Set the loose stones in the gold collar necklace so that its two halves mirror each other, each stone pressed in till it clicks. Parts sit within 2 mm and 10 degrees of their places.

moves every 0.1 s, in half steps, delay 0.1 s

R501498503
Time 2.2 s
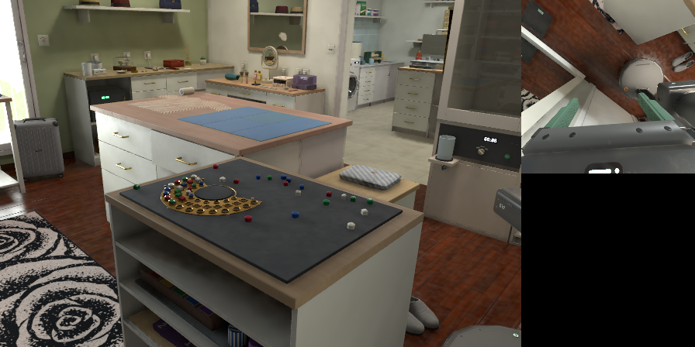C519 R678558445500600500497500600110e717469524

B500501499
B501505497
R499500502 B503510494
B505515492
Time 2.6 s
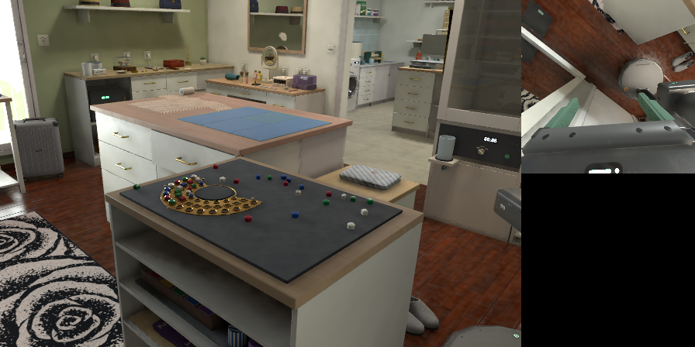C519 R677557445500600500497500600110e717469523

B507519489
B508524486
B509528483
B510532480
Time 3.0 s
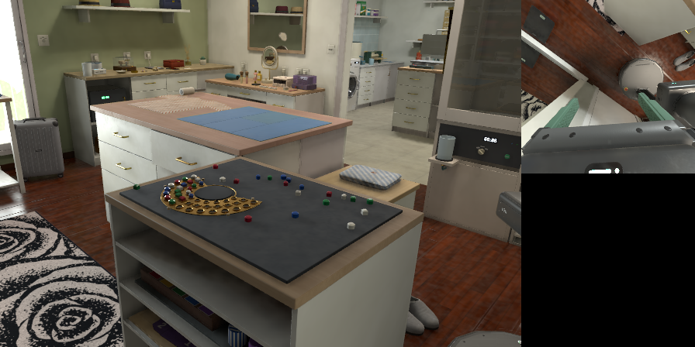C519 R669557436500600500502500600110e712469512

B512536477
B514541475
B515545474
B516548471
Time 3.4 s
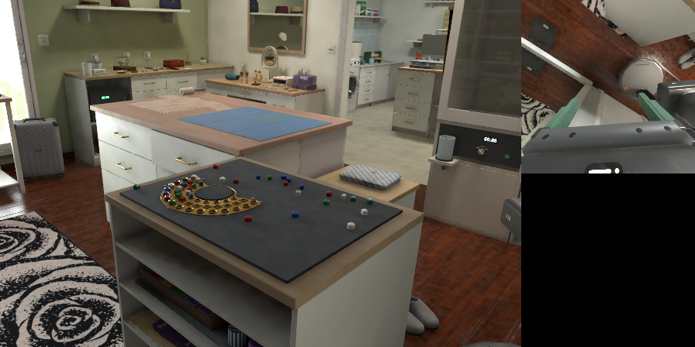C519 R655558424500600500509500600110e704469497

B517551469
B519554467
B520557465
B521560464
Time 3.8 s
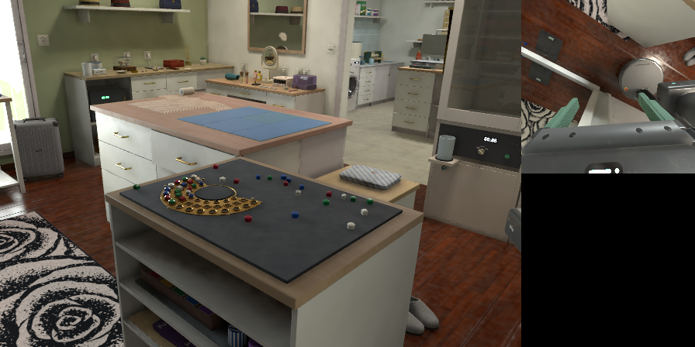C519 R635558409500600500519500598110e691469477

B521562463
B522564461
B523565459
B524567459
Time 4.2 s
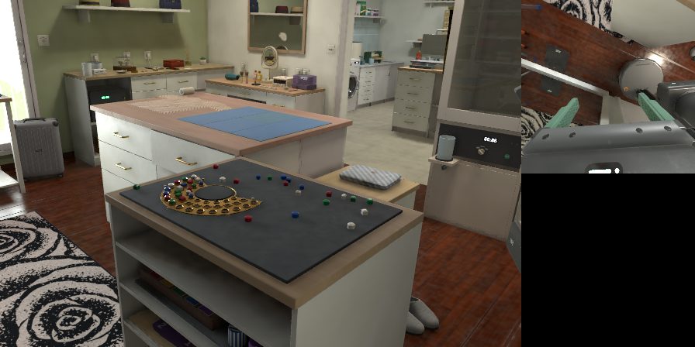C519 R614558396500600500529500596110e678469460

B524568459
B524569458
B524570457
B525570458
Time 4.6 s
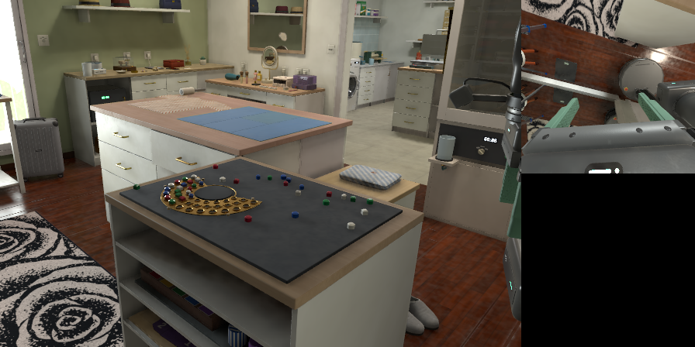C519 R585558383500600500541500591110e657469438

B525569458
B524568458
B523568458
B523567459
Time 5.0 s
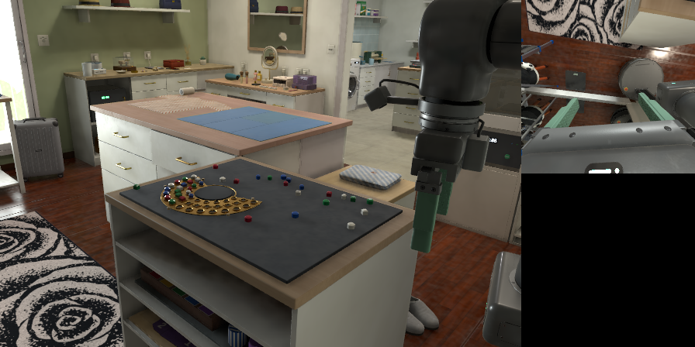C519 R554558374500600500553500585110e633469419

B523566460
B523564462
B522562463
B520559464
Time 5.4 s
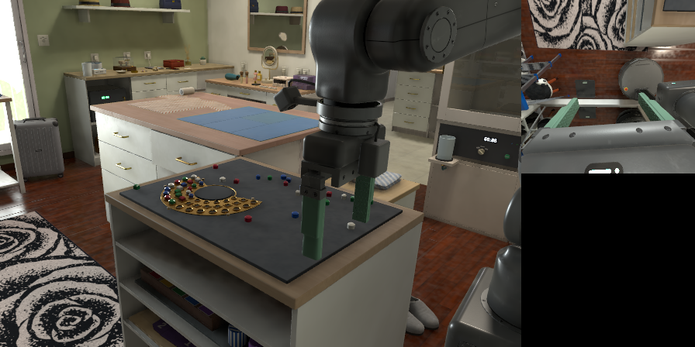C519 R520558368500600500564500577110e602469401

B519556465
B518553467
B517551469
B516548471
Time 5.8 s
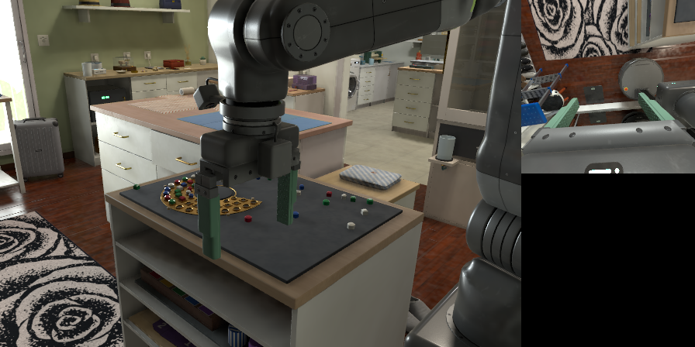C519 R499558367500600500571500571110e585469394

B515544474
B514540476
B512536478
B510531481
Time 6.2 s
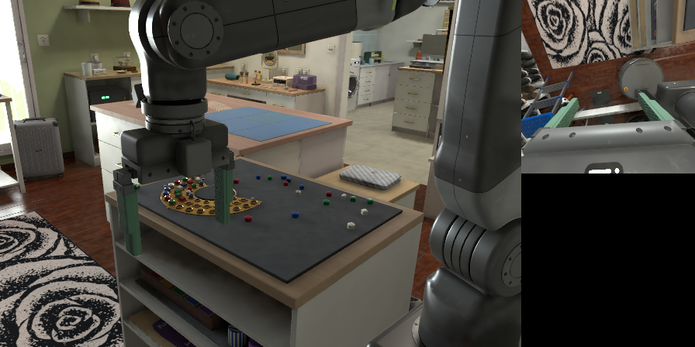C519 R479558368500600500576500565110e566469387

B509527484
B508523486
B506519488
B504514492
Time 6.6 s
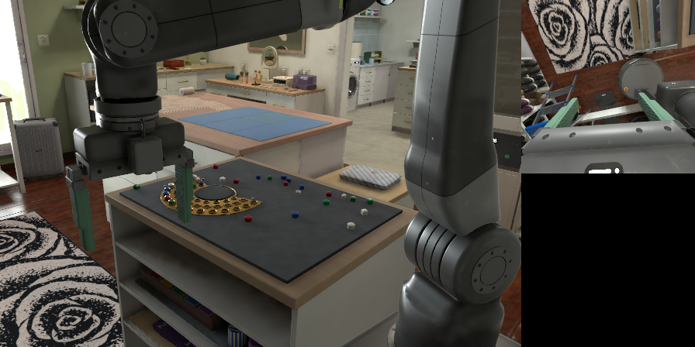C519 R467558370500600500579500561110e555469384

B502509495
B501504497
B501502497
B501505494
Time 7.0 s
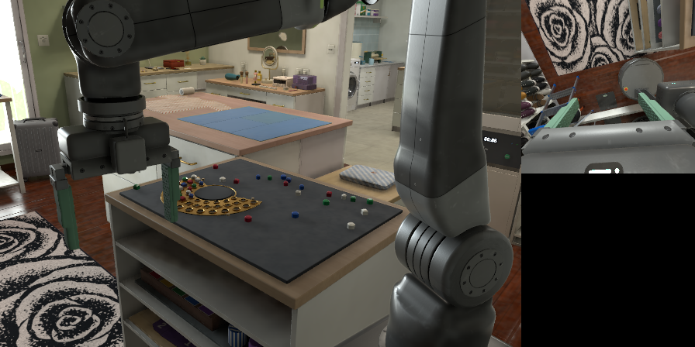C519 R463558370500600500580500560110e550469383

B501510488
B501516481
B502521475
B503525470
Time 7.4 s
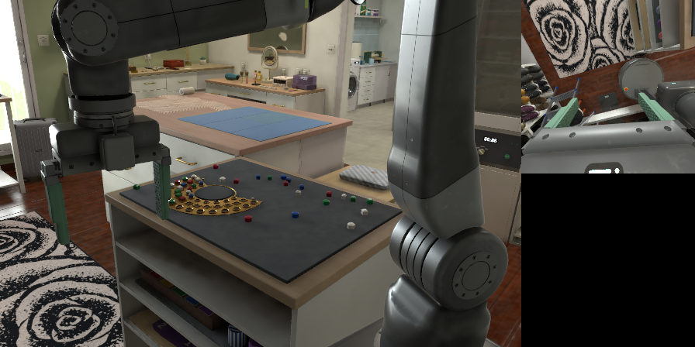C519 R459557373500600500583500556110e547469382

B504529464
B505533458
B505538453
B506542449
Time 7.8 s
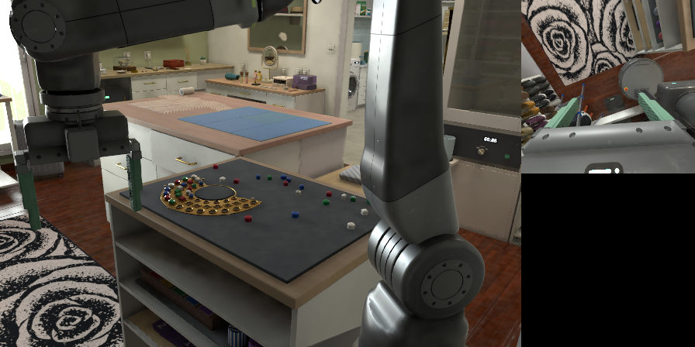C519 R445557382500600500589500545110e532469379

B507545444
B508549440
B508552436
B509555431
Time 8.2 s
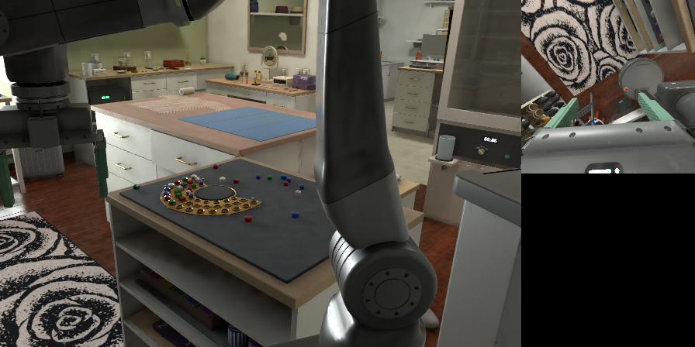C519 R431556396499600500596501528110e514469378

B512559427
B512562425
B511563423
B510563421
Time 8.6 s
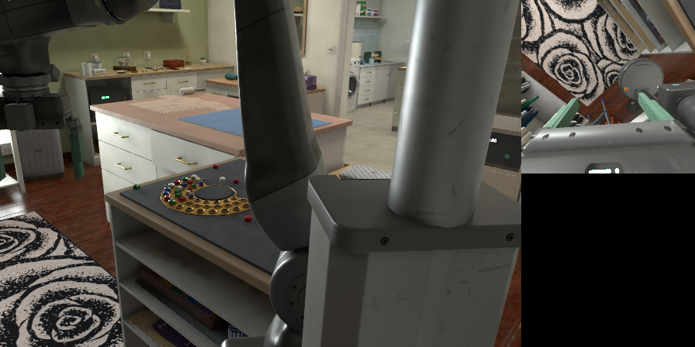C519 R414558419500600500600500508110e493470383

B510564419
B510565417
B511566416
B511567416
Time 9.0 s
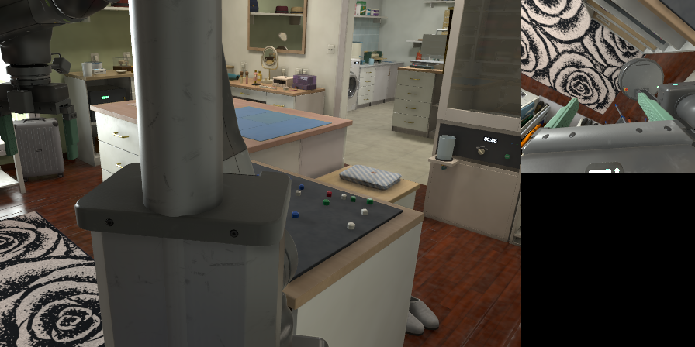C519 R403557450500600500598500480110e465470396

B514568413
B512569416
B511568417
B511566418
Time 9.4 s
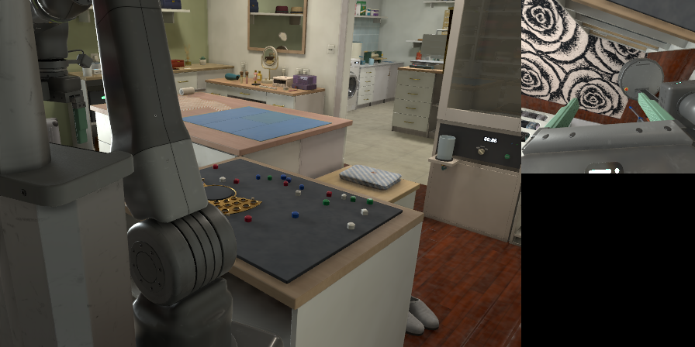C519 R398557482500600500589500455110e443471414

B511563420
B511565426
B511563426
B511560425
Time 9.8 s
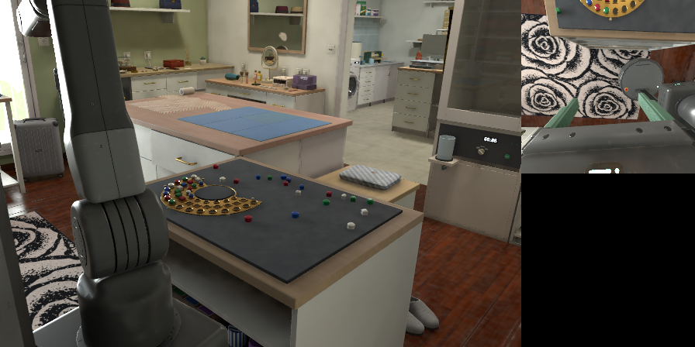C519 R402559515500600499576499435110e432470433

B510557428
B508551434
B507547438
B507545442
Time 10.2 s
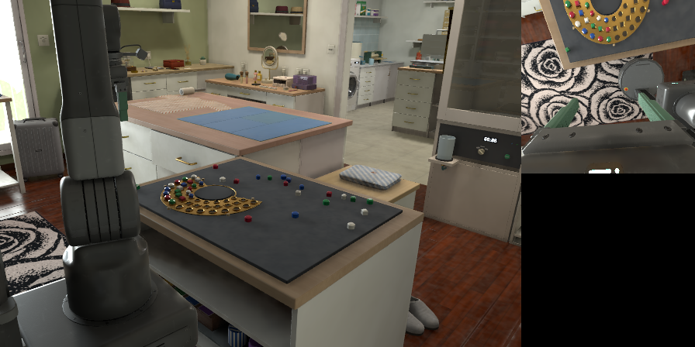C519 R412557535500600500561500421110e426469449

B506542447
B505538452
B505534457
B504531462
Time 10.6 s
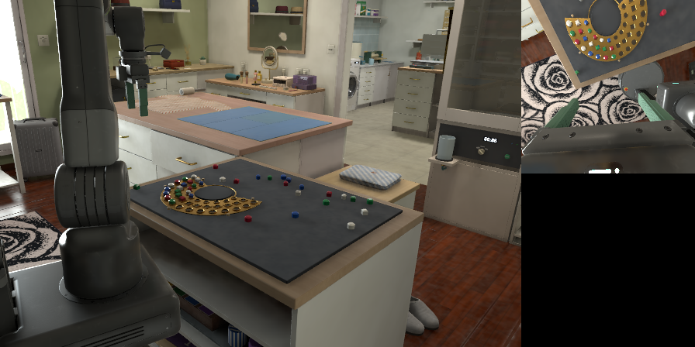C519 R422557551500600500549500413110e423469464

B503527467
B503522473
B502516479
B501512485
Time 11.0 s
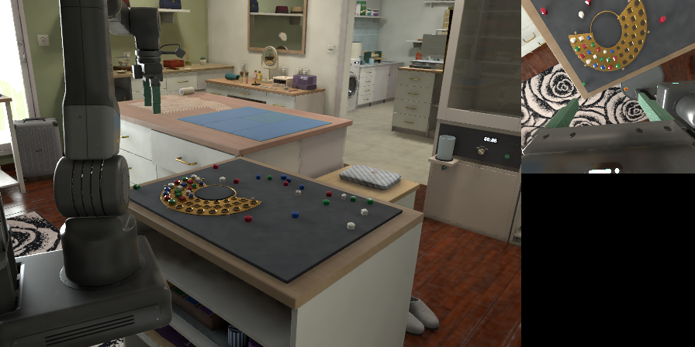C519 R429557560500600500541500409110e422469472

B501507491
hold
hold
hold
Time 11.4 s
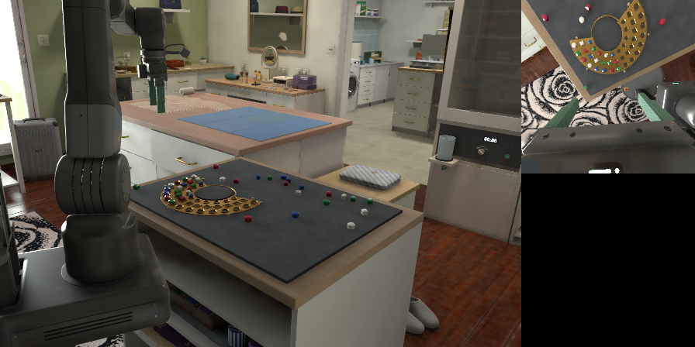C519 R430557561500600500539500408110e422469474

hold
R503504502500498500460
R521518512500490500460
R542534524500482500460
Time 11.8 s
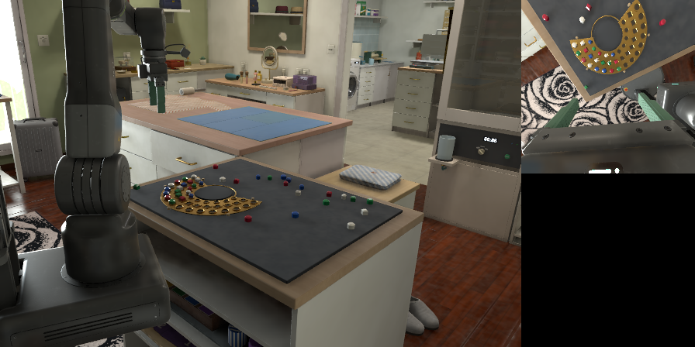C519 R432559562500600500543500409100e422470476

R559550538500476500460
R567560544500474500460
R571568545500472500460
R570570543500472500470
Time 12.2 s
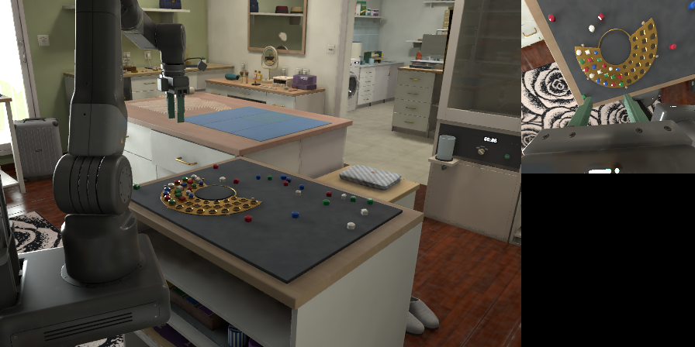C519 R443569570500600499557500418047e425473486

R565570543503474499500
R564572542503474499500
R564572542501472498500
R564574542501472498500
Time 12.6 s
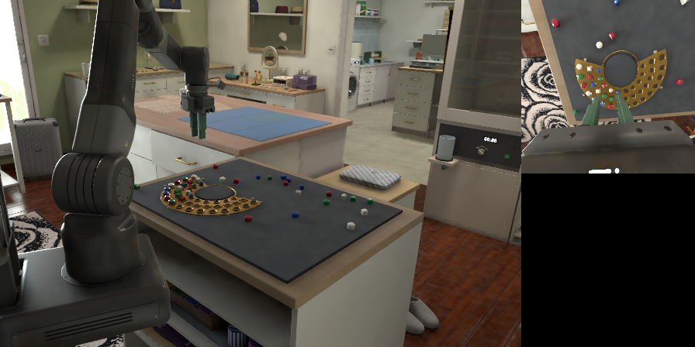C519 R458585580500600500573500432028e431480502

R560576539500474500500
R559578538500474500500
R559578538501472498500
R557578537501472498500
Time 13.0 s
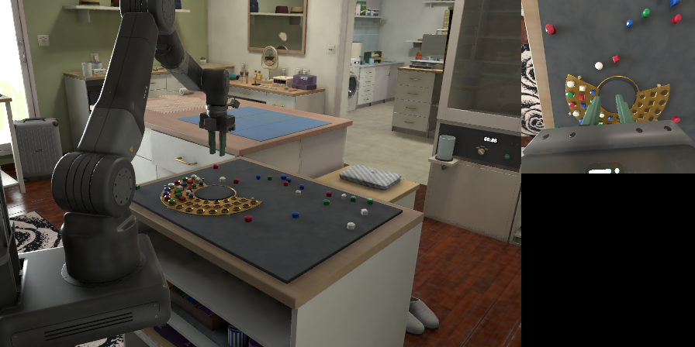C519 R473604591500600499587500451028e441495521

R554574535503474499500
R547568530503476499500
R534552521500478500500
R521534512500480500500
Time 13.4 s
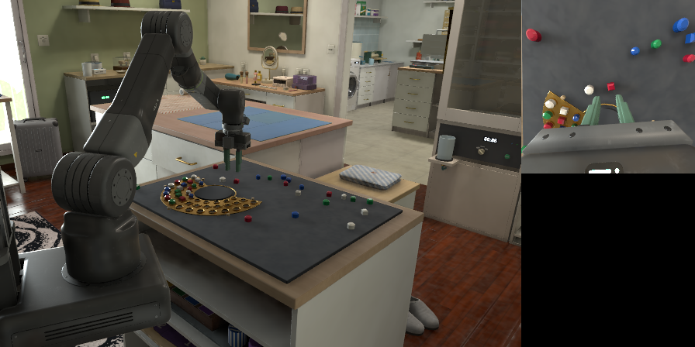C519 R484618598500600499595500468028e448508531

R509516504
R503504499
hold
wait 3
R498500496
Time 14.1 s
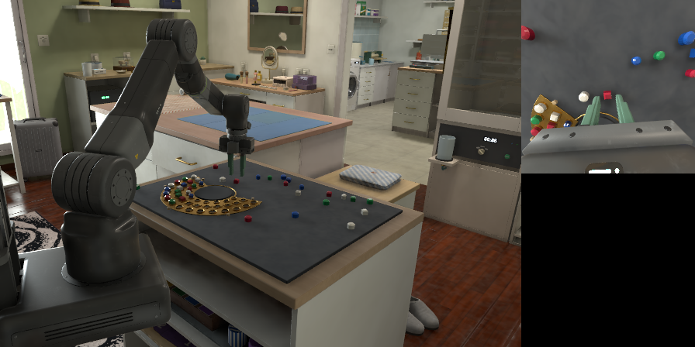C519 R485620599500600500596500473028e449510532

R496500495
hold
hold
hold
R500518500
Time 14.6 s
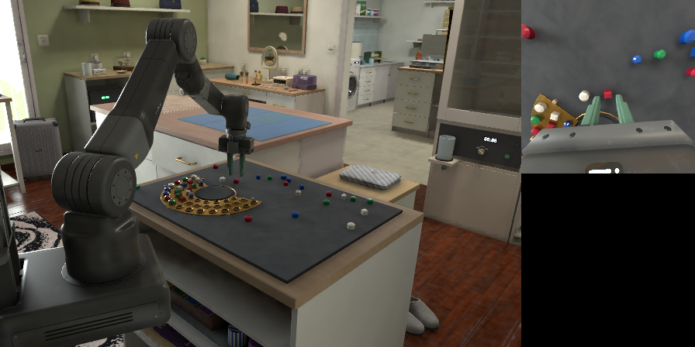C519 R485620599500600500596500472028e448510532

R502534501
R502532501
R498516499
hold
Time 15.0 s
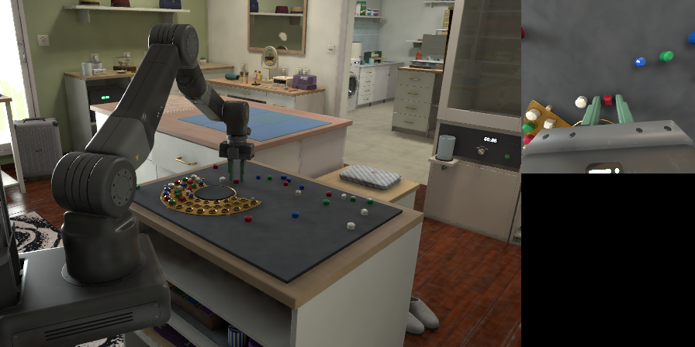C519 R485626599500600500596500472028e449513534

R499502497
R499502497500500500472
hold
R498500499
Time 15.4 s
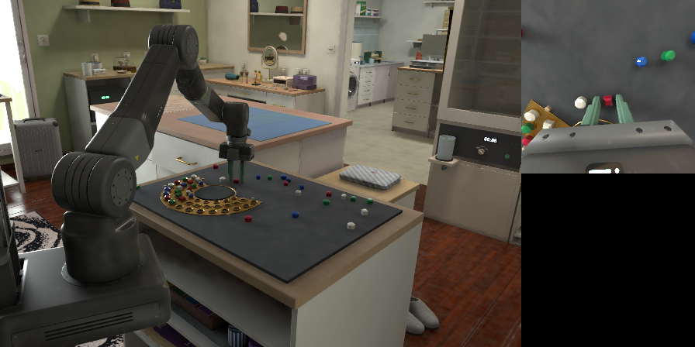C519 R485626599500600500596500472028e449513534

hold
hold
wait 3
R499478497
R497458493
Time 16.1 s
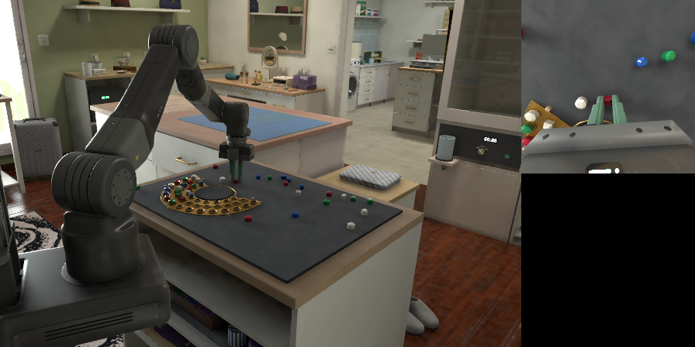C519 R485626599500600500596500472014e449513534

R482460473501508498500
R465472449500516500500
R451478427500520500500
R441482413500522500500
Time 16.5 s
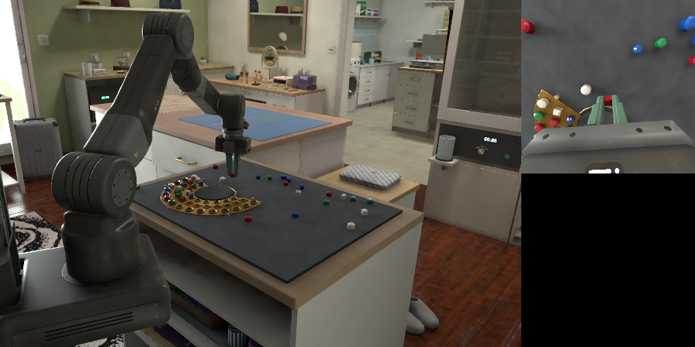C519 R480618592500600500594500465014e445501526

R436488407500524500500
R436494407500524500500
R436502407499522502500
R438508406499522502500
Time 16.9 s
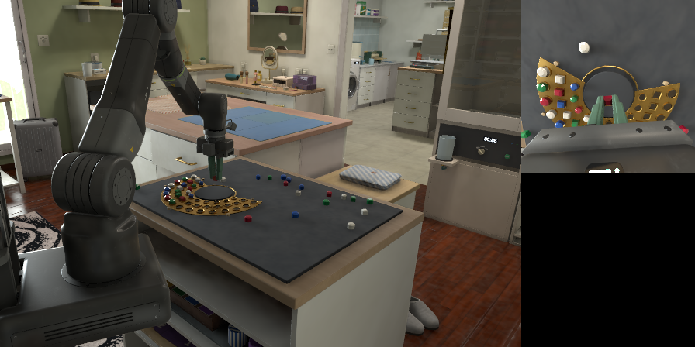C519 R468616574501600501587500451014e439491517

R441514413500522500500
R447518422500522500500
R461518441499518502500
R476516461499516502500
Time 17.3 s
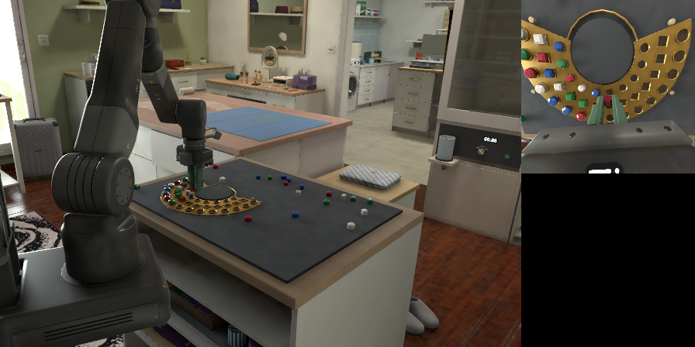C519 R455618556500600501577500437014e432484509

R489510480
hold
hold
hold
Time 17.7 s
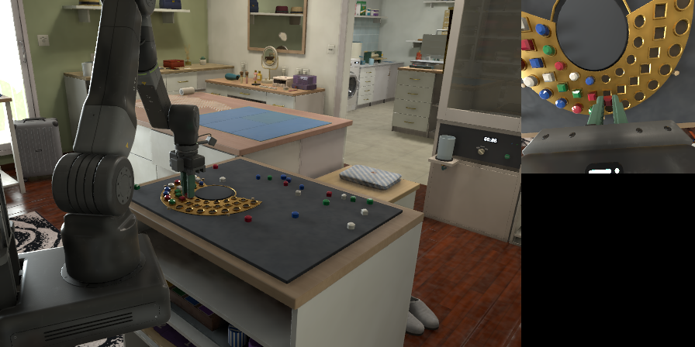C519 R452620551500600500573500431014e431484508

hold
hold
R501504498
hold
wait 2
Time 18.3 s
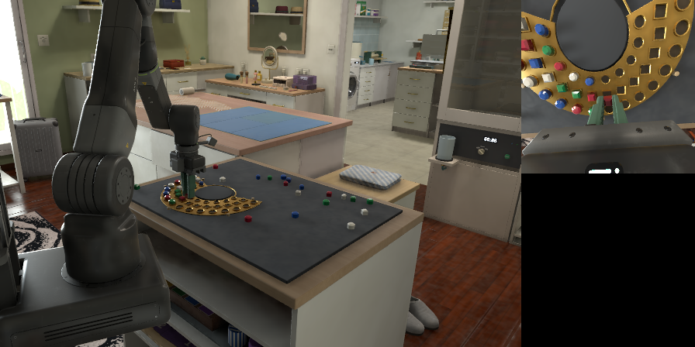C519 R452621551500600500573500431014e431484508

R499510502
R498518503
R499520502
R500518500
R499516497
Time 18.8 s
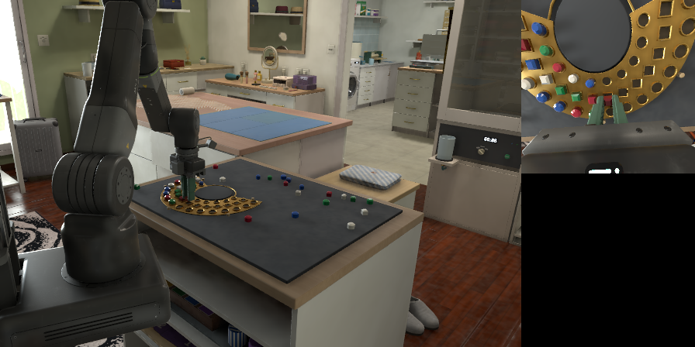C519 R452623551500600500573500431014e431486511

R499516497
R500516500
R500516500
R500516500
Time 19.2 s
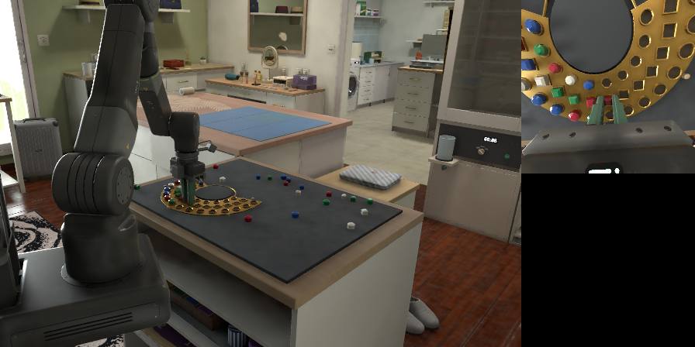C519 R452626551500600500573500431014e431487513

hold
hold
R500510500
R500504500500500500510
R500502500500500500505
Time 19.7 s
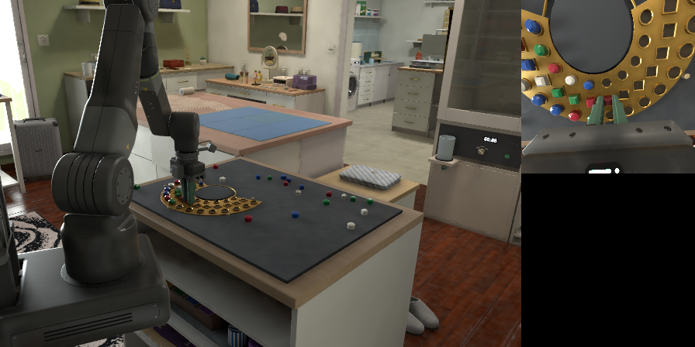C519 R452626551500600500572500431014e431487513

hold
hold
R499498497
R499480497
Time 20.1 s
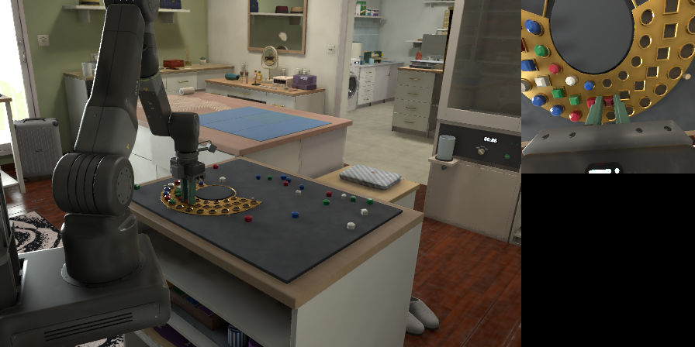C519 R452626551500600500573500431019e431487513

R497464501
R476466513500494500500
R453476529500488500509
R432482543500484500500
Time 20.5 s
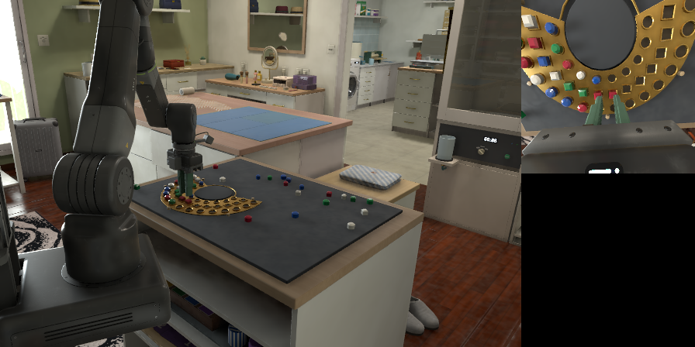C519 R448619554500600500575500433019e429484508

R418484552500482500500
R411490555500482500500
R411498555500482500500
R411506555502482501500
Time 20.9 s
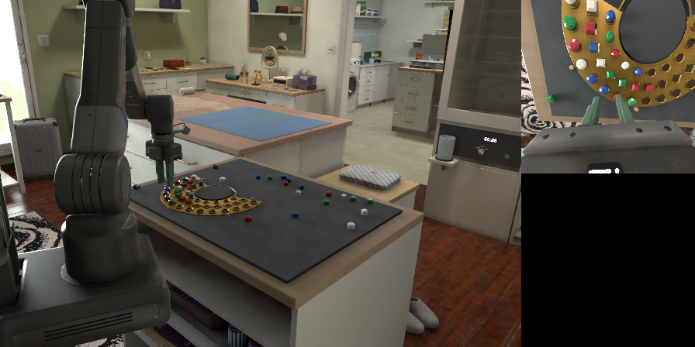C519 R427616567501600499584499445028e417486511

R412512556502484501500
R418518552502484501500
R428522545500484500500
R447520534500486500500
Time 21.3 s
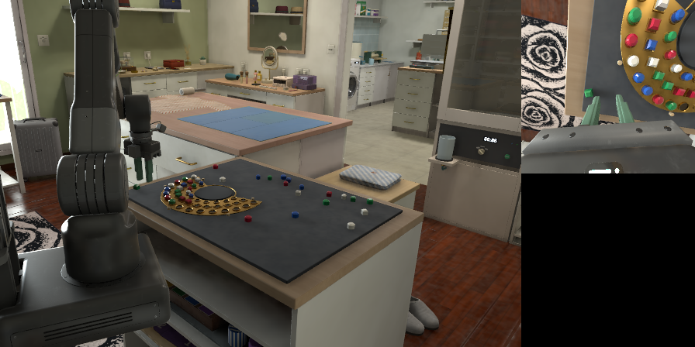C519 R409619578501600500590499456028e407492517

R466516520501488503500
R484508509501492503500
R496504502
hold
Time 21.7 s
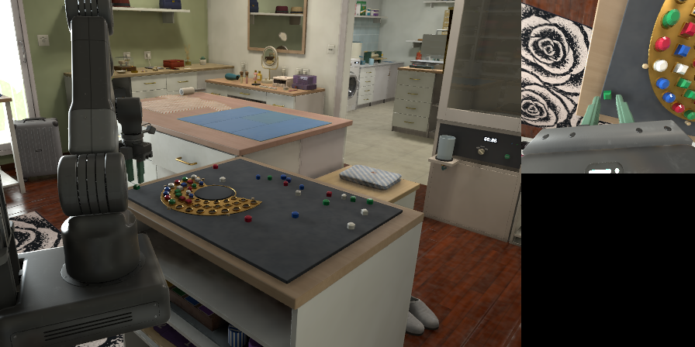C519 R404621582500600500592500462028e405495520

hold
R503516499500504500500
R502528501500506500500
R502524501
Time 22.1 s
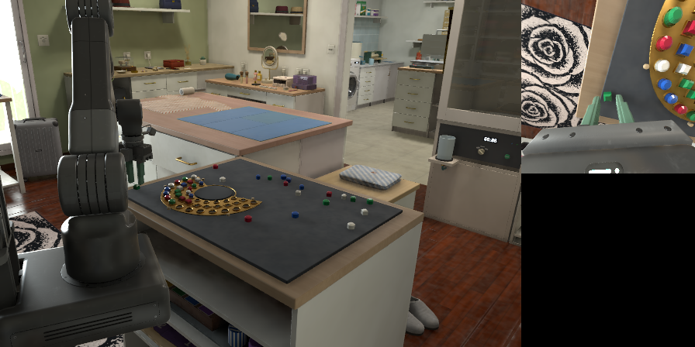C519 R404624582500600499592500460028e404496521

R502514501502502501500
R501508498
hold
hold
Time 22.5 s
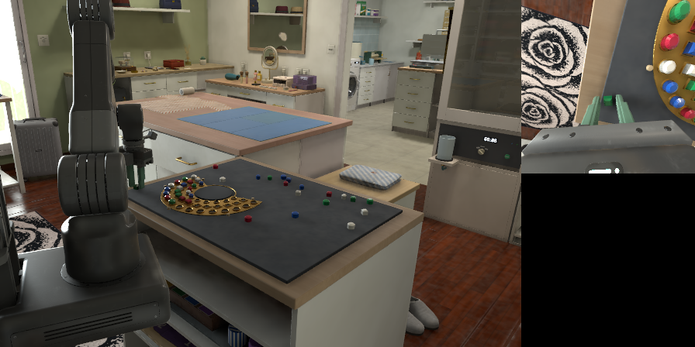C519 R404626582500600500591500459028e404498523

R501500498500500500472
hold
hold
hold
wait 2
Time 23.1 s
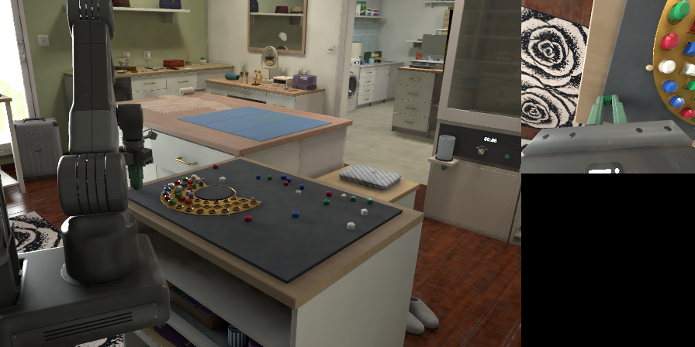C519 R404626582500600500591500459014e404498523

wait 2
R501480498
R505460496
R523462484500506500500
R546476469500510500500
R567482456500512500500
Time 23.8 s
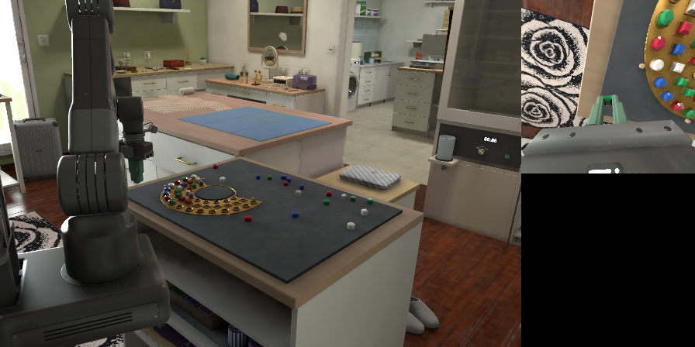C519 R408619580500600500590500456014e408492517

R580484448498512499500
R585488444500514500500
R585492444501514498500
R585498444499514497500
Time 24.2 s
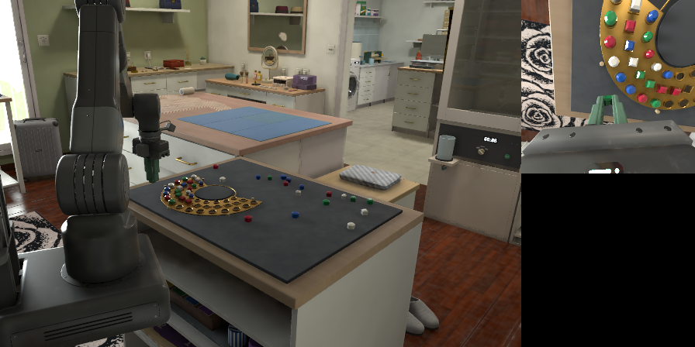C519 R425616569499600500585501447014e418486510

R585502444498514499500
R585508444500514500500
R583512443500512500500
R578514447500512500500
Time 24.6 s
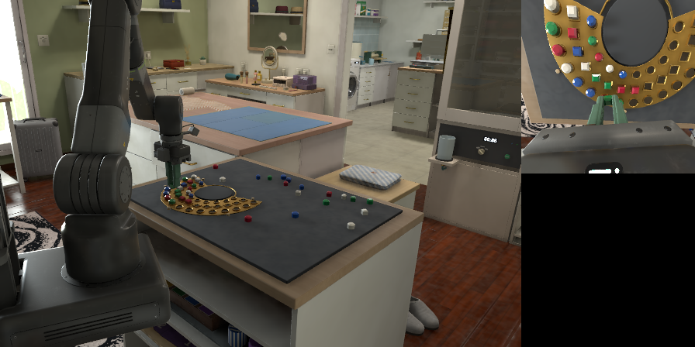C519 R442616558500600500580500440014e425483507

R570516451498512499500
R552518463499512497500
R535516478501510498500
R516508487
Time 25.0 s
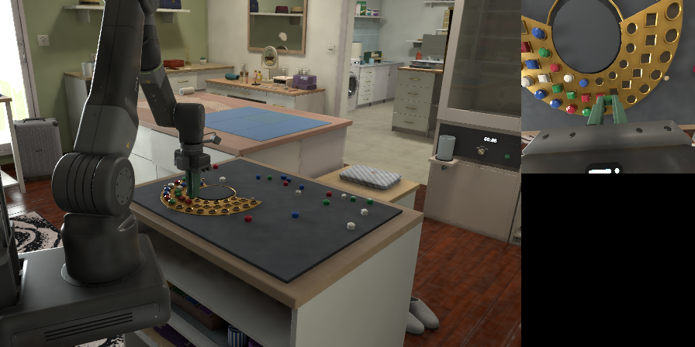C519 R457619548500600500574500433014e433483506

R503502495500502500500
hold
hold
R500510500
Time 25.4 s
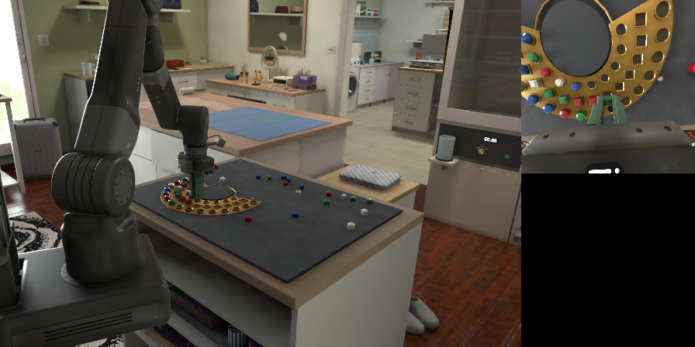C519 R459620547500600500572500431014e435483507

R499520502
R499520502
R498518499
R499516497
